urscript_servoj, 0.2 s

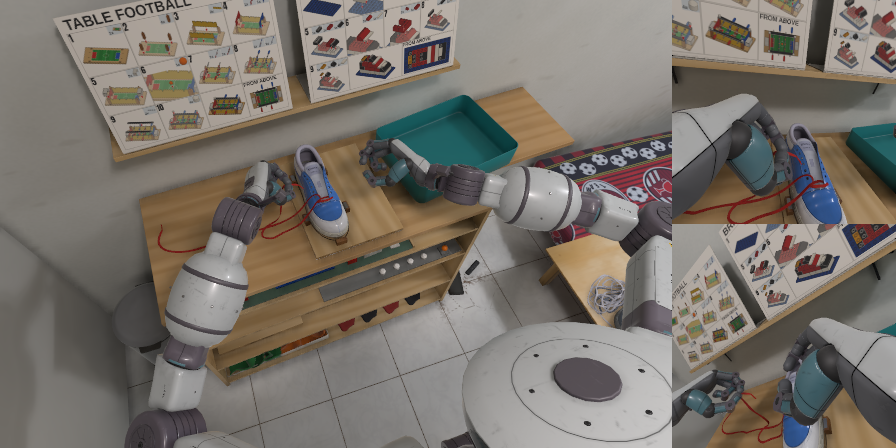R joints 102 56 -71 116 30 -26 121, 796 -45 1009, 23 91 -35, 97 -19 14, 6, tips 24 40 133, 27 77 135, 9 54 92. L joints 85 46 -38 107 56 -57 61, 845 135 968, 18 -64 -75, -98 -9 -16, 0, tips 24 -49 133, 28 -64 136, 9 -56 78. Torso joints 315. Base. Camera 176 271 1826, 51 -20 -84, -37 -93 0
servoj([1.7783, 0.9713, -1.2414, 2.0301, 0.5169, -0.4465, 2.1043]) # right
rq_move(243) # right
set_thumb([0.024, 0.040, 0.133]) # right
set_index([0.027, 0.077, 0.135]) # right
set_middle([0.009, 0.054, 0.092]) # right
servoj([1.4874, 0.7985, -0.6718, 1.8686, 0.9824, -1.0025, 1.0671]) # left
rq_move(255) # left
set_thumb([0.024, -0.049, 0.133]) # left
set_index([0.028, -0.064, 0.136]) # left
set_middle([0.009, -0.056, 0.078]) # left
set_torso([0.315])
set_base([0.000, 0.000, 0.0000])

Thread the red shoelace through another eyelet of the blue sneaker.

servoj([1.6520, 0.8885, -1.1216, 1.9784, 0.4551, -0.3609, 2.2577]) # right
rq_move(242) # right
set_thumb([0.024, 0.039, 0.133]) # right
set_index([0.026, 0.077, 0.135]) # right
set_middle([0.009, 0.054, 0.093]) # right
servoj([1.3939, 0.8000, -0.5822, 1.8328, 1.1709, -0.8322, 1.0406]) # left
set_thumb([0.025, -0.059, 0.128]) # left
set_index([0.030, -0.055, 0.130]) # left
set_torso([0.316])
set_base([0.000, 0.000, -0.0004])
